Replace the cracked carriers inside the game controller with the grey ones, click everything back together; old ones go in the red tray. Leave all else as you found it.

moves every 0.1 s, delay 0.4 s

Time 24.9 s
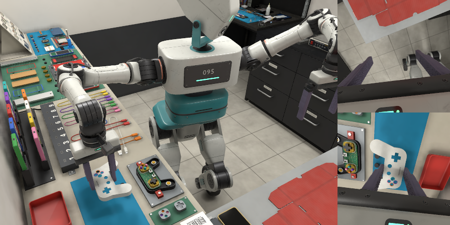C535 R448672397500600500413501451057e417614465 L636649461500600500404500471128e653586534

R501526500
R500519500
R500511500
R500505500
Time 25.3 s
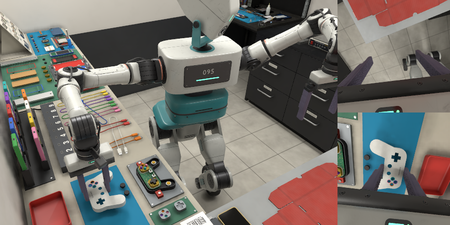C535 R445683396500600500413500451057e416617465 L636649461500600500404500471128e653586534

R500505500500500500512
hold
hold
hold
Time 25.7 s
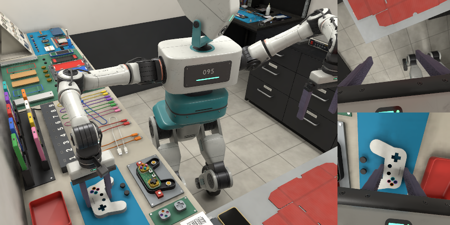C535 R445687396500600500413500451057e416619465 L636649461500600500404500471128e653586534

hold
hold
R500500500
hold
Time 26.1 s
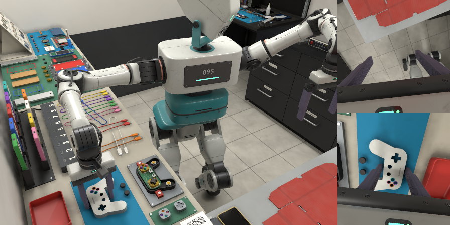C535 R445689396500600500413500451069e416619465 L636649461500600500404500471128e653587534

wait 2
R500491500
R500481500
R500473500
R501469500e502489502
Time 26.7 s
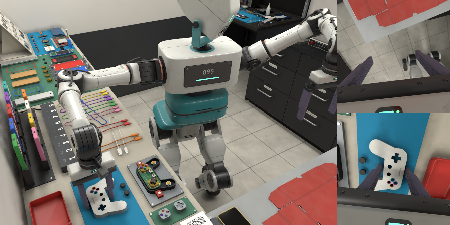C535 R445689396500600500413500451069e416619465 L636649461500600500404500471128e653586534

R502472500e503488501
R506477502500500500497
R515486505
R525495508
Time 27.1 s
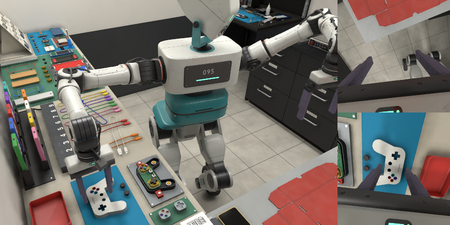C535 R445678396500600500413500451069e416616465 L636649461500600500404500471128e653587534

R536499511
R545500514500500500497
R549500515
R550500516500500499497e515488489
